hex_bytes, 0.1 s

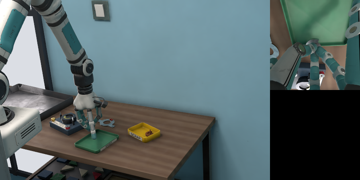R -245 791 1576, 0 100 0, -100 0 6, 1, tips 0 -7 147, 96 -31 143, 5 6 146, -7 8 148, -91 -29 144. Camera 852, -3 38 92, 100 8 0

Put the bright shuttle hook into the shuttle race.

7198C37898037FE784FFF8008087F48008008008008008008137E97F1800800800
